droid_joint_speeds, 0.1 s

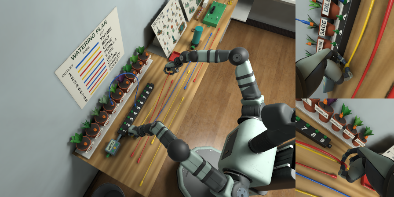R joints 138 32 13 84 23 -23 -20, 596 -339 115, -13 19 -97, 97 -19 -16, 1, tips 13 29 90, 20 46 92, 6 38 53, -8 35 47. L joints 117 -4 27 81 37 6 -19, 629 121 3, 6 33 -94, -99 16 -1, 5, tips 14 -26 90, 16 -48 92, 5 -38 53, -8 -36 47. Torso joints 637. Base. Camera 371 397 1151, 23 -42 -88, -89 -46 -1

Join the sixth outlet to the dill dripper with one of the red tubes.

[0.00, 0.00, 0.00, 0.00, 0.00, 0.00, 0.00, 1.00, 0.000, 0.000, 0.000, 0.000, 0.000, 0.000, 0.000, 0.000, 0.000, 0.000, 0.000, 0.000, 0.00, 0.00, 0.00, 0.00, 0.00, 0.00, 0.00, 0.87, -0.007, 0.038, -0.001, -0.010, -0.040, -0.001, 0.000, 0.000, 0.000, 0.000, 0.000, 0.000, 0.000, 0.000, 0.000, 0.00]
